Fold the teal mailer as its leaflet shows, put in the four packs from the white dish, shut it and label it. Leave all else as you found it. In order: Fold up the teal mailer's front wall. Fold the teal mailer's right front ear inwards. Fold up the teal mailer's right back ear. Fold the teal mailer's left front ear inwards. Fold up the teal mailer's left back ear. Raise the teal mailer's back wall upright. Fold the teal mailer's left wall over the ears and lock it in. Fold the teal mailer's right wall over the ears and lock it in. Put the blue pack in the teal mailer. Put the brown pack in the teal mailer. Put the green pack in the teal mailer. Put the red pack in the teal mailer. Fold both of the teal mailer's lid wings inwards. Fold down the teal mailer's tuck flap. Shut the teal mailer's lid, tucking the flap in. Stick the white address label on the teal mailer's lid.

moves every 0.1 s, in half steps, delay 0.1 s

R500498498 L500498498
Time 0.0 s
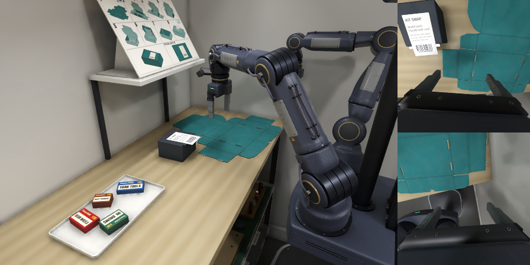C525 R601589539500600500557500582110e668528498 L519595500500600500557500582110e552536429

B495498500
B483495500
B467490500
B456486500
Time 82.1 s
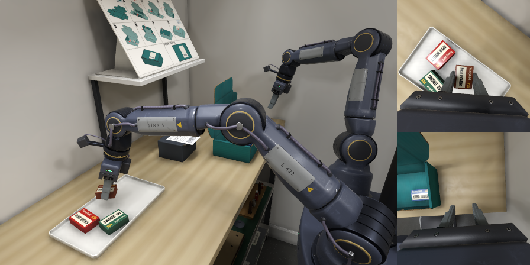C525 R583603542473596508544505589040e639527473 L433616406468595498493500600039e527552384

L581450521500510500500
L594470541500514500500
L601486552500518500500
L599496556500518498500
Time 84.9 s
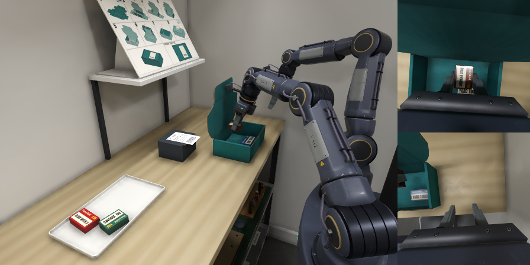C525 R583604542473596508544505589040e639527473 L537618508472595514544500590039e577558424

L502562498
L502548498
L500542498
L500522498
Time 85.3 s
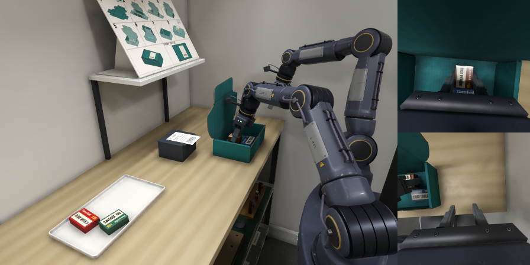C525 R583604542473596508544505589040e639527473 L537630508471595514544500590039e577560426

L500506498
hold
hold
L502498496500500500511
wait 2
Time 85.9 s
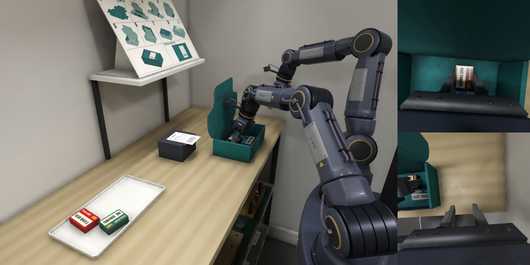C525 R583604542473596508544505589040e639527473 L537631508471595514544500590047e577560426

L500498498
hold
hold
L500480498
L502446498
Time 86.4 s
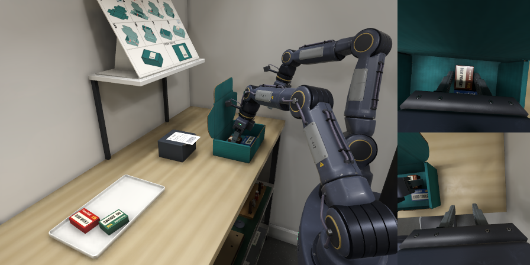C525 R583604542473596508544505589040e639527473 L537630508471595514544500590050e577560426

L500414496
L500402494
L492414472500500500506
L480446437498500498500
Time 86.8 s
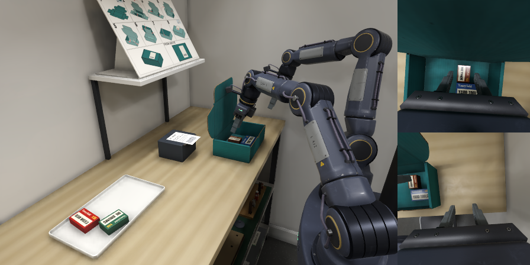C525 R583604542473596508544505589040e639527473 L536612506471595514545500590050e576556422

L471474406498500494512e502426434
L468490392498500494500
L465498388496500494505
L466500390496500494500
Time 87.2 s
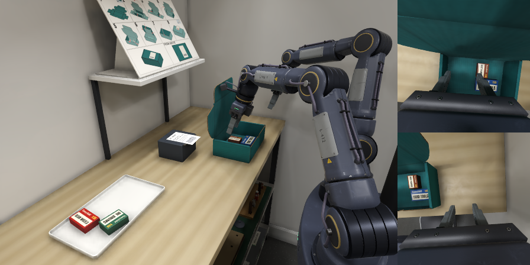C525 R583603542473596508544505589040e639527473 L530609486475596513545500589067e576540407

L464500390496500494506
L464498390498500494500
L460500394498500494504
L452500395496502494500
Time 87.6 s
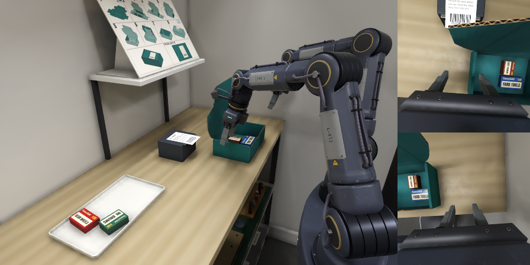C525 R583603542473596508544505589040e639527473 L522609463479597511545499589077e572531391

L442502401
L433502410498504498500
L423502414500506498500
L419502421500506498500
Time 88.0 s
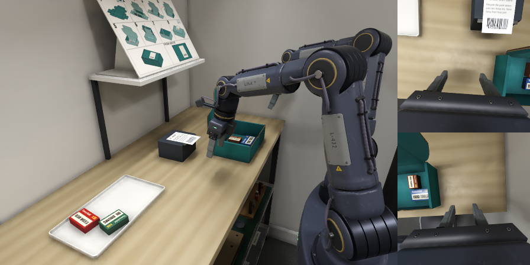C525 R583604542473596508544505589040e639527473 L508610445482598510548500588077e565528380

L415502423500506500500
L416502425500508502500
L416502425500508502500e465508480
L413502423500508500500
